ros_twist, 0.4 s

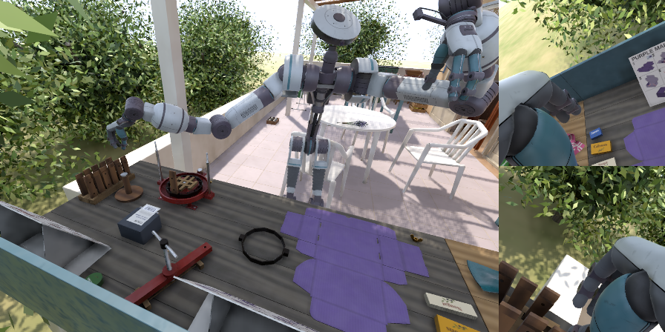R 419 -1061 216, -2 -8 -100, -20 -98 9, 23, tips 21 36 153, 30 79 155, 6 79 154. L 693 202 634, 0 0 -100, -100 0 0, 119, tips 21 14 152, 30 -130 154, 6 -130 154. Base. Camera 1426 -255 743, -86 -9 -49, -13 99 4

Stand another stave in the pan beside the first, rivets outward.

right_twist: {linear: {x: 0.002, y: -0.008, z: -0.093}, angular: {x: -0.01, y: -0.01, z: 0.00}}
right_gripper: {position: 0.023}
right_thumb: {thumb_x: 0.000, thumb_y: 0.000, thumb_z: 0.000}
right_index: {index_x: 0.000, index_y: 0.000, index_z: 0.000}
right_middle: {middle_x: 0.000, middle_y: 0.000, middle_z: 0.000}
left_twist: {linear: {x: 0.000, y: 0.000, z: 0.000}, angular: {x: 0.00, y: 0.00, z: 0.00}}
left_gripper: {position: 0.119}
left_thumb: {thumb_x: 0.000, thumb_y: 0.000, thumb_z: 0.000}
left_index: {index_x: 0.000, index_y: 0.000, index_z: 0.000}
left_middle: {middle_x: 0.000, middle_y: 0.000, middle_z: 0.000}
cmd_vel: {linear: {x: 0.000, y: 0.000}, angular: {z: 0.000}}
